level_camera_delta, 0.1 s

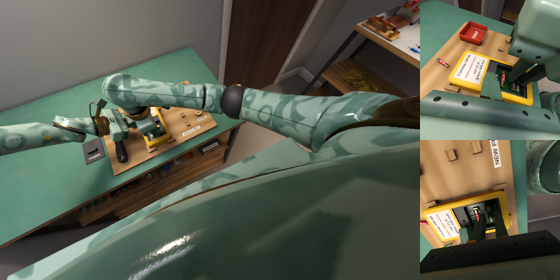R -210 472 247, 0 100 0, 48 0 -88, 19. L -260 472 290, 68 56 48, 58 0 -82, 0. Camera 535, 0 91 41, 100 0 0

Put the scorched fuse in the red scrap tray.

R500501500 L499506499499500501500
